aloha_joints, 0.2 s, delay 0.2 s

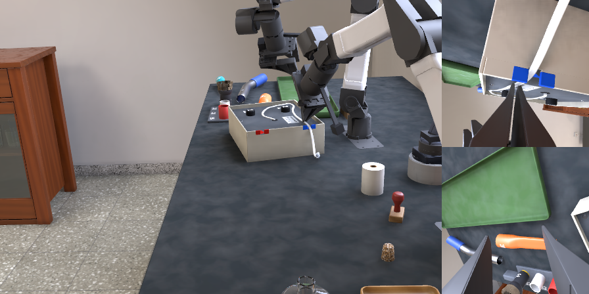R joints -25 -5 105 83 123 -7, 194 -471 173, -26 -47 -84, 22 82 -53, 60. L joints 71 31 84 17 83 -6, 228 -228 87, 13 -73 -67, 99 17 0, 4. Camera 537 1012 478, -7 -94 -34, -99 9 -5
[1.235, 0.540, 1.466, 0.302, 1.453, -0.113, 0.05, -0.444, -0.094, 1.836, 1.442, 2.142, -0.127, 0.79]

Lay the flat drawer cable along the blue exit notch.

[1.235, 0.542, 1.460, 0.302, 1.453, -0.113, 0.00, -0.444, -0.094, 1.836, 1.442, 2.142, -0.127, 0.79]
